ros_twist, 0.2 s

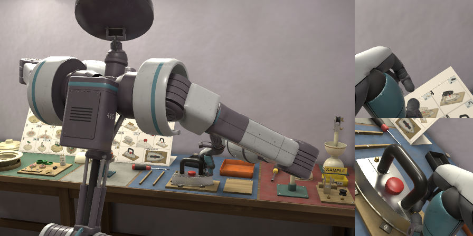R 642 -158 59, -1 0 -100, 80 60 -1, 0, tips 24 47 133, 27 71 136, 9 54 89. L 849 246 343, 37 2 -93, -93 -4 -37, 5, tips 25 -40 134, 26 -77 136, 9 -54 92. Base. Camera -988 -625 677, 92 35 -20, 35 -93 0

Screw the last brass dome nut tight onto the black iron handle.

right_twist: {linear: {x: 0.001, y: -0.005, z: -0.003}, angular: {x: 0.01, y: 0.00, z: -0.58}}
right_gripper: {position: 0.000}
right_thumb: {thumb_x: 0.000, thumb_y: 0.009, thumb_z: -0.002}
right_index: {index_x: 0.005, index_y: -0.008, index_z: -0.004}
right_middle: {middle_x: 0.000, middle_y: 0.000, middle_z: -0.010}
left_twist: {linear: {x: 0.000, y: 0.000, z: 0.000}, angular: {x: 0.00, y: 0.00, z: 0.00}}
left_gripper: {position: 0.005}
left_thumb: {thumb_x: 0.000, thumb_y: 0.000, thumb_z: 0.000}
left_index: {index_x: 0.000, index_y: 0.000, index_z: 0.000}
left_middle: {middle_x: 0.000, middle_y: 0.000, middle_z: 0.000}
cmd_vel: {linear: {x: 0.000, y: 0.000}, angular: {z: 0.00}}
